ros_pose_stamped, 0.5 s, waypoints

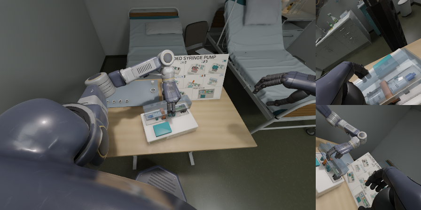R 504 -200 1186, 12 32 -94, 32 88 34, 47, tips 15 16 124, 21 78 126, 4 77 125, -13 78 122, -28 80 109. L 428 136 1010, 0 0 -100, 73 69 -1, 59, tips 17 -8 125, 24 -82 125, 6 -82 125, -10 -43 56, -22 -41 51. Base. Head 26 54. Camera 100 32 1494, 52 26 -81, 44 -90 0
right_pose: {position: {x: 0.5043, y: -0.2002, z: 1.1856}, orientation: {x: 0.173, y: 0.970, z: 0.170, w: 0.030}}
right_gripper: {position: 0.0467}
right_thumb: {thumb_x: 0.0147, thumb_y: 0.0157, thumb_z: 0.1243}
right_index: {index_x: 0.0212, index_y: 0.0775, index_z: 0.1257}
right_middle: {middle_x: 0.0038, middle_y: 0.0773, middle_z: 0.1250}
right_ring: {ring_x: -0.0125, ring_y: 0.0781, ring_z: 0.1216}
right_little: {little_x: -0.0277, little_y: 0.0797, little_z: 0.1093}
left_pose: {position: {x: 0.4283, y: 0.1364, z: 1.0095}, orientation: {x: -0.396, y: -0.918, z: 0.003, w: 0.001}}
left_gripper: {position: 0.0591}
left_thumb: {thumb_x: 0.0166, thumb_y: -0.0081, thumb_z: 0.1245}
left_index: {index_x: 0.0236, index_y: -0.0823, index_z: 0.1252}
left_middle: {middle_x: 0.0056, middle_y: -0.0821, middle_z: 0.1253}
left_ring: {ring_x: -0.0097, ring_y: -0.0430, ring_z: 0.0555}
left_little: {little_x: -0.0217, little_y: -0.0415, little_z: 0.0506}
base: {forward: 0.0000, left: 0.0000, turn_left: 0.000}
head: {pan: 0.458, tilt: 0.944}

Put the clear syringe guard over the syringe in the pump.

right_pose: {position: {x: 0.5046, y: -0.2004, z: 1.1854}, orientation: {x: 0.173, y: 0.970, z: 0.169, w: 0.030}}
right_gripper: {position: 0.0470}
right_thumb: {thumb_x: 0.0148, thumb_y: 0.0146, thumb_z: 0.1243}
right_index: {index_x: 0.0213, index_y: 0.0776, index_z: 0.1257}
right_ring: {ring_x: -0.0125, ring_y: 0.0782, ring_z: 0.1216}
right_little: {little_x: -0.0276, little_y: 0.0790, little_z: 0.1093}
left_pose: {position: {x: 0.4293, y: 0.1378, z: 0.9810}, orientation: {x: -0.395, y: -0.919, z: 0.003, w: 0.001}}
left_gripper: {position: 0.0446}
left_thumb: {thumb_x: 0.0182, thumb_y: -0.0382, thumb_z: 0.1195}
left_index: {index_x: 0.0224, index_y: -0.0677, index_z: 0.1233}
left_middle: {middle_x: 0.0059, middle_y: -0.0668, middle_z: 0.1212}
left_ring: {ring_x: -0.0099, ring_y: -0.0425, ring_z: 0.0560}
left_little: {little_x: -0.0214, little_y: -0.0415, little_z: 0.0507}
base: {forward: -0.0005, left: 0.0004, turn_left: 0.000}
